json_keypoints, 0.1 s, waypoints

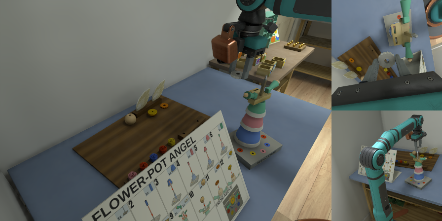R 607 2 289, 1 1 -100, -98 17 0, 43. Base. Camera 309 607 586, 59 -56 -58, -68 -73 1
{"arm": {"points": [606.1, 1.3, 409.0, 637.9, -3.4, 289.1, 575.7, 7.5, 288.9]}, "base": [0.0, 0.0, 0.000]}

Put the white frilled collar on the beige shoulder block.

{"arm": {"points": [557.8, -19.8, 440.1, 586.4, -23.7, 320.2, 529.9, -13.7, 320.0]}, "base": [0.2, 0.0, 0.000]}
